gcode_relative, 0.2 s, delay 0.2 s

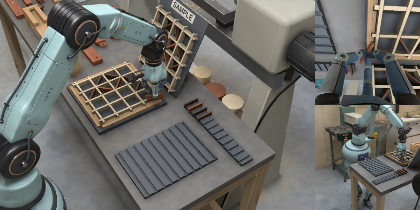R 502 122 77, 0 -1 -100, 48 88 -1, 1, tips 0 -11 146, 5 4 145, -5 5 145. Base. Camera -65 -781 1092, 38 59 -71, 84 -55 -1

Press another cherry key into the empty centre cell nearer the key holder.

G91 G1 X-19.7 Y35.0 Z-0.9 A0.4 B0.0 C-5.6 S27.6
